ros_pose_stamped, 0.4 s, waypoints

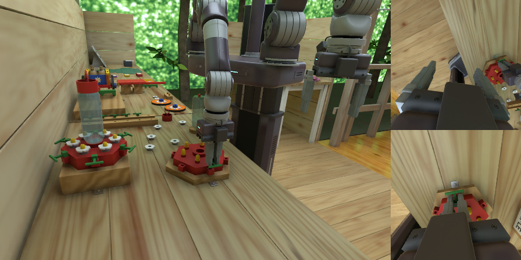R 360 190 75, 0 -1 -100, 93 -37 0, 13. L 236 424 266, 1 0 -100, 57 -82 0, 94. Base. Camera 819 589 405, -64 -67 -37, -73 68 4
right_pose: {position: {x: 0.3597, y: 0.1897, z: 0.0752}, orientation: {x: 0.829, y: 0.560, z: -0.003, w: 0.004}}
right_gripper: {position: 0.0127}
left_pose: {position: {x: 0.2363, y: 0.4242, z: 0.2664}, orientation: {x: -0.954, y: -0.300, z: -0.005, w: 0.001}}
left_gripper: {position: 0.0940}
base: {forward: 0.0000, left: 0.0000, turn_left: 0.000}

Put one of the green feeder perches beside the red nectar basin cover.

right_pose: {position: {x: 0.3598, y: 0.1903, z: 0.0656}, orientation: {x: 0.829, y: 0.560, z: -0.002, w: 0.003}}
right_gripper: {position: 0.0004}
base: {forward: -0.0002, left: 0.0001, turn_left: 0.000}
